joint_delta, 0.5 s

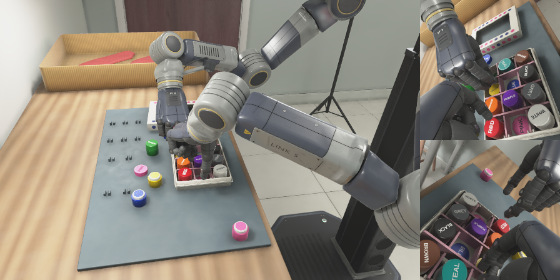R joints 4 51 -27 62 60 -91 -64, 542 5 45, 0 7 -100, -3 100 7, 0, tips 15 40 125, 23 54 125, 8 53 126, -10 42 56, -21 41 51. L joints 44 66 -72 84 86 -75 -40, 519 128 82, 0 0 -100, -31 95 0, 30, tips 15 -16 124, 15 -77 126, 6 -44 74, -10 -40 66, -21 -39 60. Torso joints 521. Base. Camera 591 648 513, -15 -80 -57, -99 17 3

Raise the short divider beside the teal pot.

Rt502516494i499493497m497488493r500501499l500500500 L494468481504470525503499t500500500i500500500m500500500r500500500l500500500 B500500500
